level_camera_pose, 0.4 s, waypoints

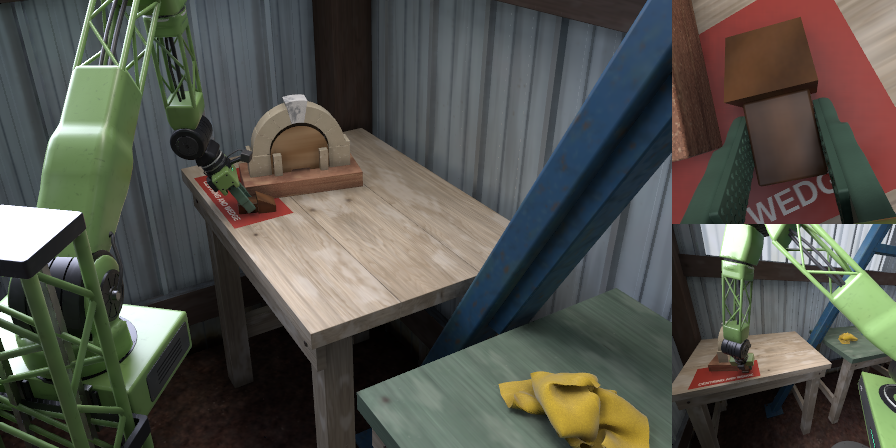R -248 801 1533, 50 86 11, 22 0 -98, 39. Base. Camera 815, -2 49 87, 100 4 0
R438700633550586511522500402039 B500500500

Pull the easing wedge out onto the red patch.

R438701633549586511522500402058
